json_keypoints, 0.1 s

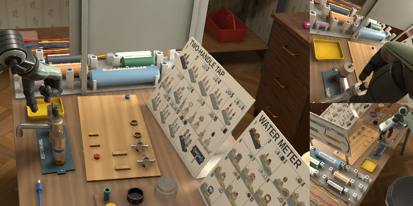R 418 127 185, 0 0 -100, 50 86 0, 22, tips 19 28 149, 20 84 150, 8 52 90, -13 49 80. Base. Camera 620 -978 929, 10 83 -55, 99 -6 9
{"arm": {"points": [418.3, 126.5, 304.5, 407.8, 108.8, 184.5, 428.7, 144.8, 184.6], "thumb": [19.4, 27.7, 148.9], "index": [19.8, 84.4, 149.8], "middle": [7.8, 52.4, 89.6], "ring": [-13.4, 48.8, 79.5]}, "base": [0.0, 0.0, 0.000]}

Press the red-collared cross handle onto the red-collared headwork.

{"arm": {"points": [446.4, 136.1, 300.1, 434.7, 118.5, 180.1, 458.0, 153.3, 180.0], "thumb": [19.5, 27.5, 148.9], "index": [19.5, 84.8, 149.8], "middle": [7.3, 52.4, 89.6], "ring": [-13.4, 48.9, 79.4]}, "base": [0.1, 0.0, 0.000]}
